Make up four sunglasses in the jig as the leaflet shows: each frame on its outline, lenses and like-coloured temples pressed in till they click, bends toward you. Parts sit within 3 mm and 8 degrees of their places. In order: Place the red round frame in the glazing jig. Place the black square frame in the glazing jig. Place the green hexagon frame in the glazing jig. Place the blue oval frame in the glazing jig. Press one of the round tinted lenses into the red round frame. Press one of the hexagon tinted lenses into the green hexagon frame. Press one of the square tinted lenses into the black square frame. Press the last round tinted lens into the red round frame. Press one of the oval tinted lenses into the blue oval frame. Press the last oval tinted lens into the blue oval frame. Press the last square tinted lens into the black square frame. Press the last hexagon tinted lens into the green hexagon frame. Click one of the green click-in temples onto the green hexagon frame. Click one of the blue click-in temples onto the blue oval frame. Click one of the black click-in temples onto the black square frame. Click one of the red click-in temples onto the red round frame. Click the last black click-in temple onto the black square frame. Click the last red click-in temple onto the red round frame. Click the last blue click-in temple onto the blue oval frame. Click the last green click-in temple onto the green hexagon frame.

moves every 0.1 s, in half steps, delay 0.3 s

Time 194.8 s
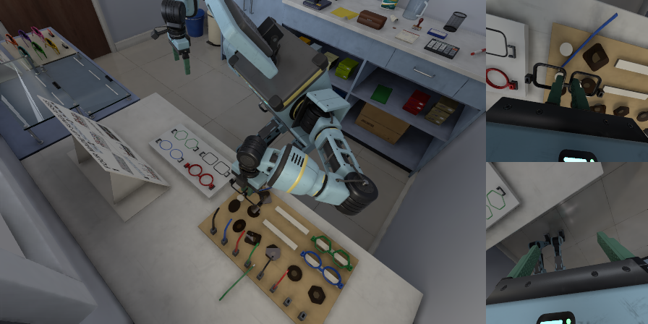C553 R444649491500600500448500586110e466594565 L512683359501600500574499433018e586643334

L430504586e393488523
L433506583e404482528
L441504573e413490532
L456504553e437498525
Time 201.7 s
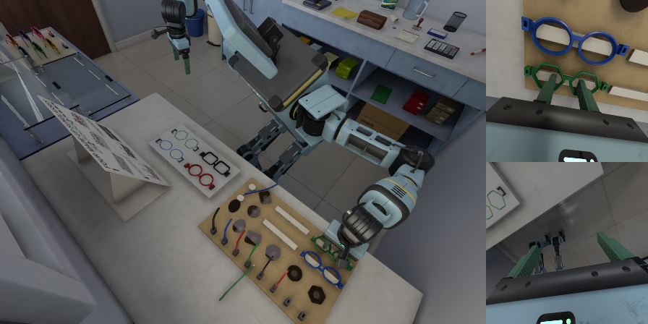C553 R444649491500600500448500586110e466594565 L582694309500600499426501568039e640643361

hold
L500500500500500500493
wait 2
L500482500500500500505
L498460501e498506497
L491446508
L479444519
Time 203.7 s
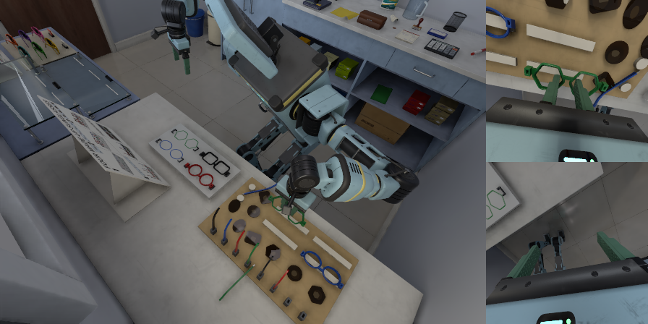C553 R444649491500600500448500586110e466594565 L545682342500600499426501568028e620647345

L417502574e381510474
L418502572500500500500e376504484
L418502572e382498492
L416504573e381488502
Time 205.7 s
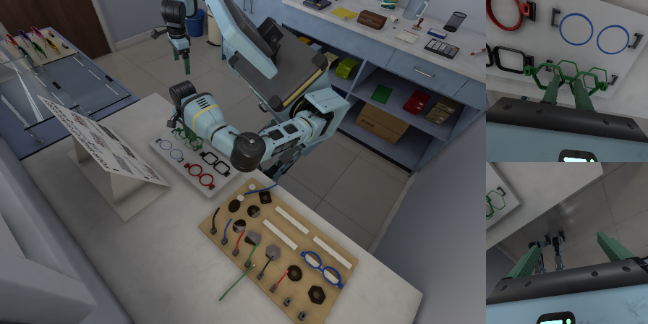C553 R444649491500600500448500586110e466594565 L456685422501600500426501568028e510641369

hold
L499500498
hold
hold
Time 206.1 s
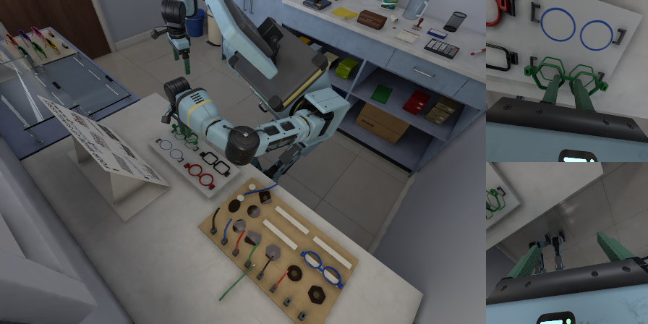C553 R444649491500600500448500586110e466595565 L452686426500600500426500568028e507641373

hold
L499512498502502499500
L498524497
L498526497
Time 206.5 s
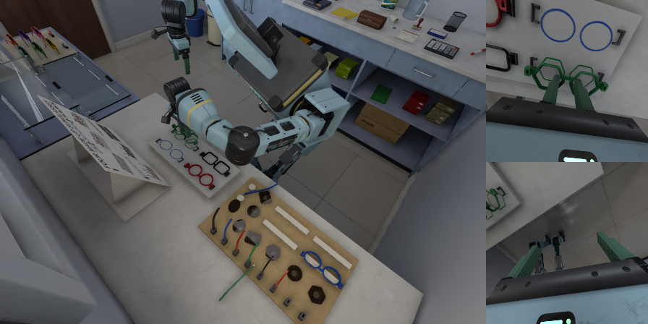C553 R444649491500600500448500586110e466595565 L451686425500600500426500568028e507641373

L498522497
L499520498
L500518500
hold
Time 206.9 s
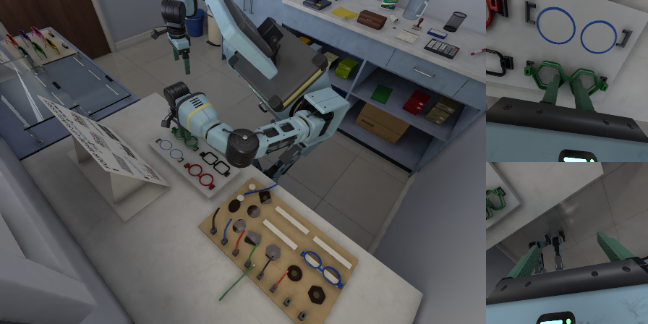C553 R444649491500600500448500586110e466595565 L451690425501600501427500568028e507643373

hold
hold
L499502498499500498510
L499500498499500498508
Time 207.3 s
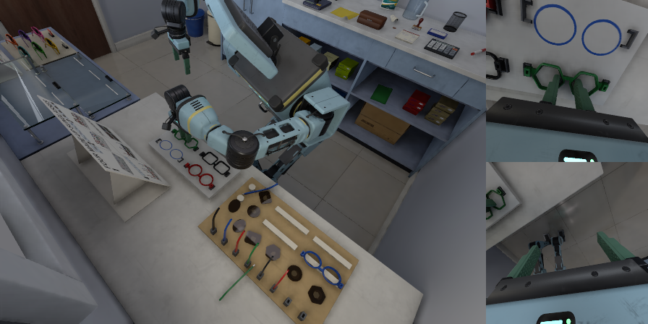C553 R444649491500600500448500586110e466595565 L451693425501600501427500568028e508645372

hold
L500496500
L500480500
L502460499500500500504
L511444491
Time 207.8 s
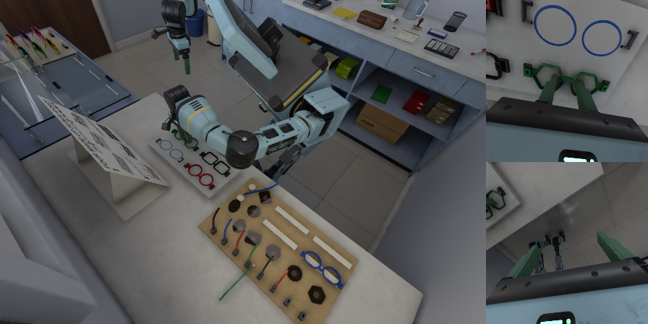C553 R444649491500600500448500586110e466595565 L451693425501600501427501568036e507645373

L524438474
L545458453
L565484432
L575498421
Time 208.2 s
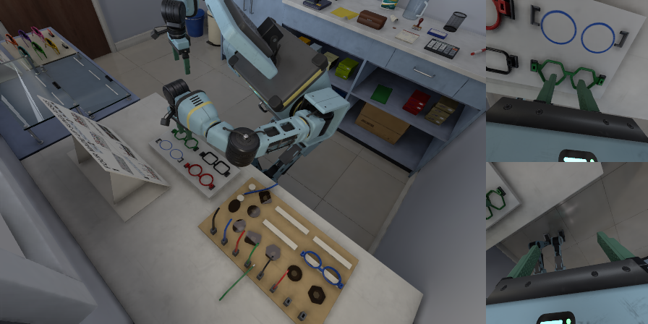C553 R444649491500600500448500586110e466595565 L452685424501600500427501568040e508641372

L576502420
L576502420e583502430
L576502420
L578504419
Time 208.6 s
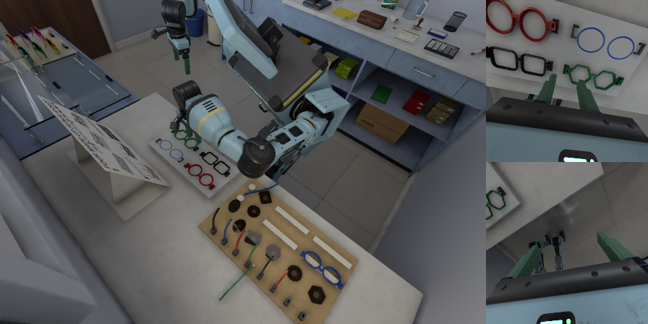C553 R444649491500600500448500586110e466595565 L465679410501600500427500568040e520640358

L578504419
L576502420
L576502420
L576502420500500500500
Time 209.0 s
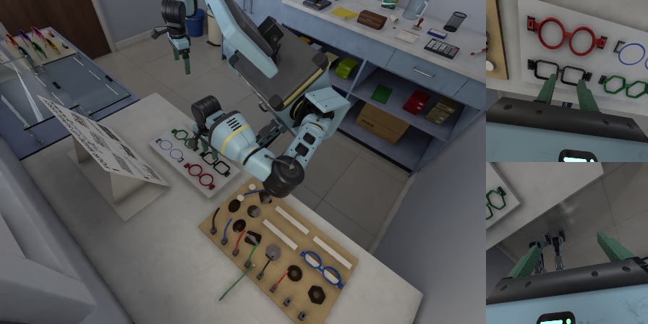C553 R444649491500600500448500586110e466594565 L482680392501600500427500568040e539641343

L576502420
L576502420
L576502420
L575502421
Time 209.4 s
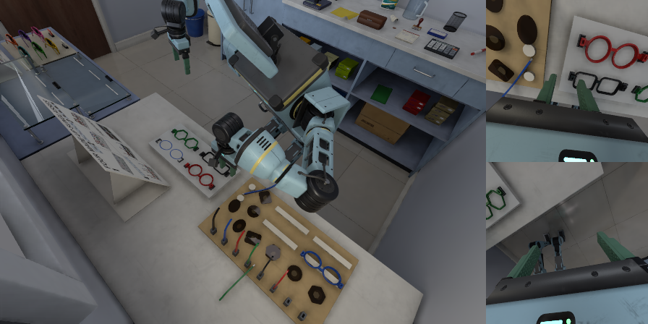C553 R444649491500600500448500586110e466594565 L499680374500600501427500568040e562644335

L576504420
L576502420
L576502420
L576502420500498500500
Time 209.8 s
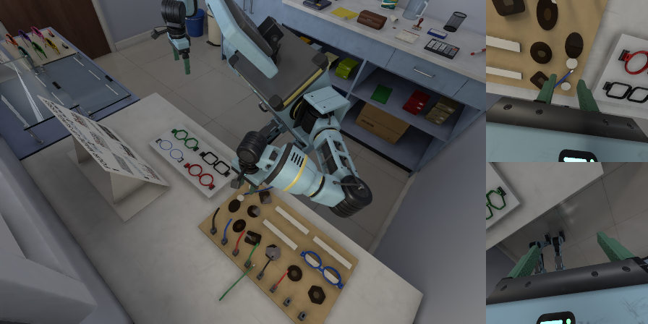C553 R444649491500600500448500586110e466594565 L515681357500600500427500568040e586647334

L575502421
L576502423
L576502420
L576502420e549506523
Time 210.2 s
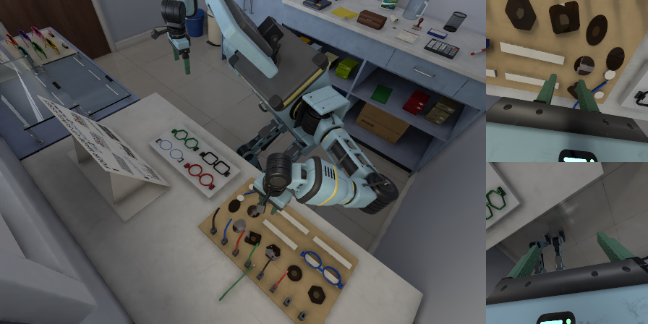C553 R444649491500600500448500586110e466594565 L532681339500600501426500568040e607648338

L575502421e539508519
L575502421e531506518
L575502421500500500500e524502515
L571504426e517502511
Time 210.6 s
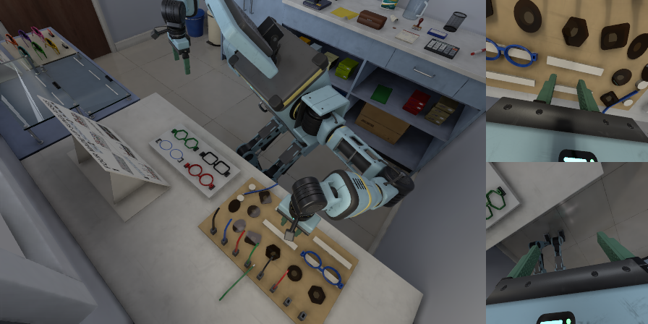C553 R444649491500600500448500586110e466595565 L547682323500600501426500568040e620648344

L562502434
L544500451
L528500469
L512500485
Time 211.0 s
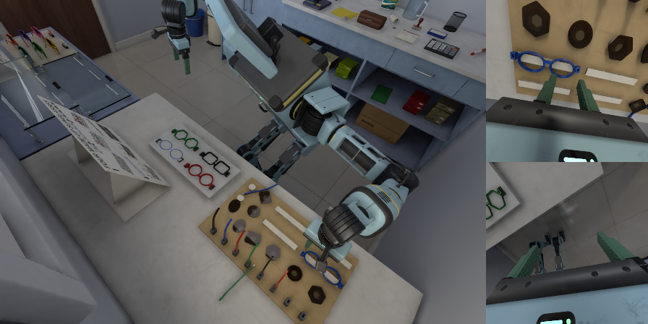C553 R444649491500600500448500586110e466594565 L566682304500600501426499568040e625649348

hold
hold
hold
hold
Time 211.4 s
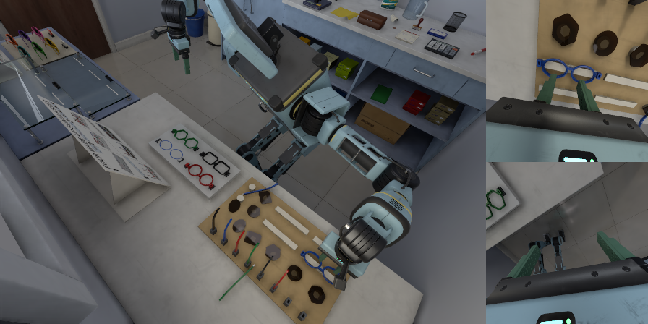C553 R444649491500600500448500586110e466594565 L573682296500600501426500568040e626649348

L497518502498500501500
L493534504
L493540504
L494538502
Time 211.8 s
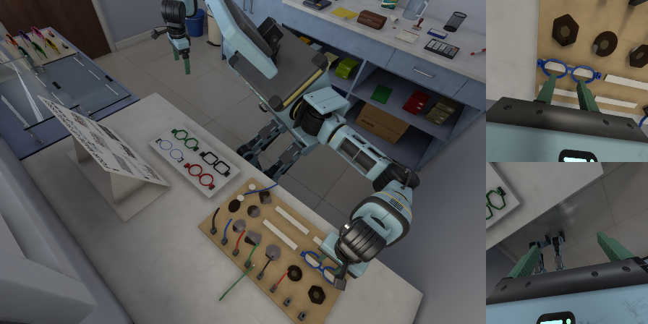C553 R444649491500600500448500586110e466594565 L573682296501600501426500568040e625649348

L497532499
L500522500
L501512502
L500504500
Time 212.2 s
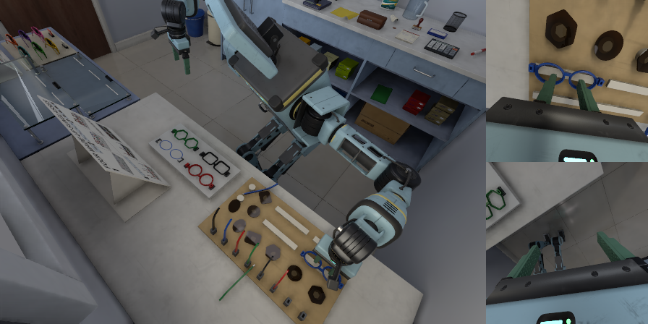C553 R444649491500600500448500586110e466594565 L571690297500600500426500568040e627649349

hold
L500500500498500501479
hold
hold
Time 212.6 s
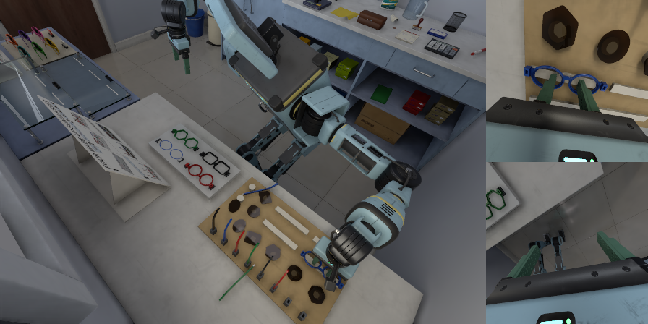C553 R444649491500600500448500586110e466594565 L571694297500600500426500568040e627649349

hold
hold
L500500500500500500494
hold
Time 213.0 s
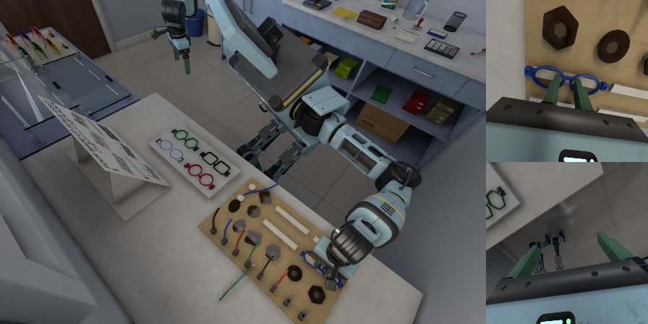C553 R444649491500600500448500586110e466594565 L572694297500600499426500568025e628649350

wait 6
L500480500
L498460501
L490446507
L478444517
L453464538
L431488558
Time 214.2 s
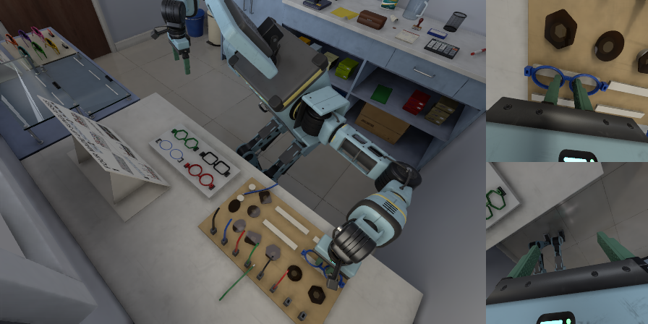C553 R444649491500600500448500586110e466594565 L571689297499600499426500568025e627648349

L420500568502500499500
L417502570
L415502571
L415502571500500500500
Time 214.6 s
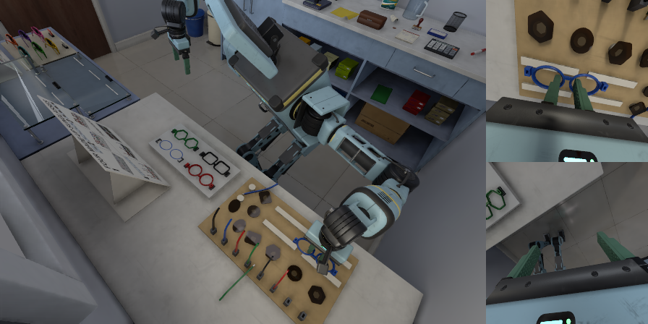C553 R444649491500600500448500586110e466594565 L562681305500600499426501567025e624648347

L415504571
L415504571
Re501500502 L415502571e430494475
L417502570
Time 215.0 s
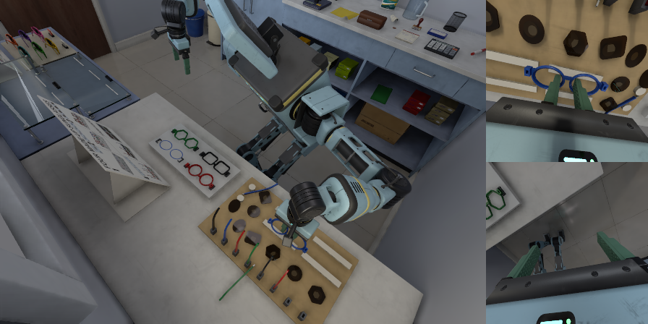C553 R444649491500600500448500586110e466594565 L543682321500600499426501567025e615648342

L417500570
L415504571
L415504571
L415502571e405494494
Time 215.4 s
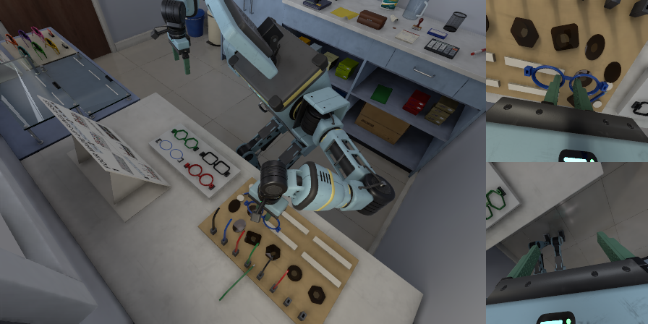C553 R444649491500600500448500586110e466594565 L524682337500600499426501567025e599647336

L415502571e400486502
L415502571
L415502571
L417502570
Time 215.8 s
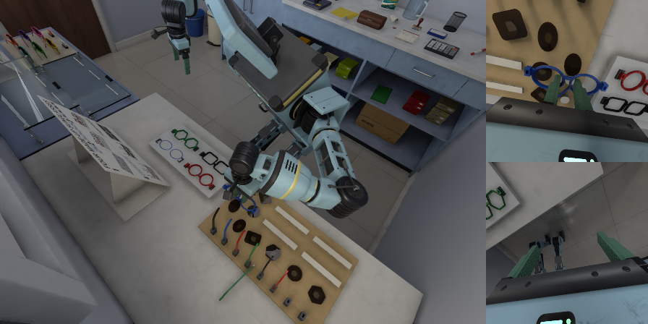C553 R444649491500600500448500586110e466594565 L508683351500600500426500567025e578647333

L416502568
L414502569
L415504571
L415504571
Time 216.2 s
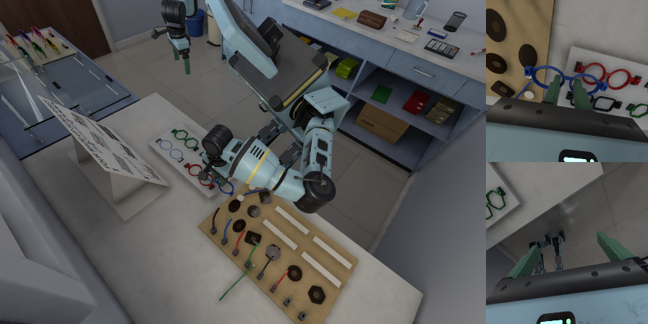C553 R444649491500600500448500586110e466594565 L487684368500600500426500567025e555645337

L417502570e411490557
L417502570e417486563
L415502571
L417502570
